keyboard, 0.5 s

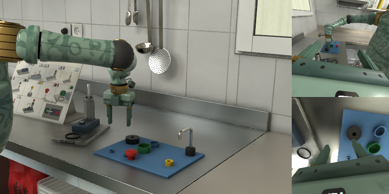R -98 456 1445, 0 100 4, 95 1 -30, 66. L -494 196 1589, 80 7 -60, -60 12 -79, 110. Base. Camera 546, 0 24 97, 100 -1 0

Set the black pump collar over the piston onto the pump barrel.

R> d43 f26 s6 k2 q1 j1
